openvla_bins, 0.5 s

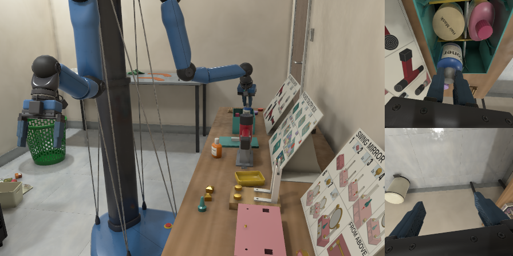R -437 44 920, -3 99 -13, 100 3 -5, 94. L 312 -137 1816, 16 74 65, -93 -11 36, 21. Base. Camera 1336, -1 -95 -31

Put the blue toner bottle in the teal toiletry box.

128 128 128 128 128 128 255 129 159 139 128 128 128 1 128 128 128
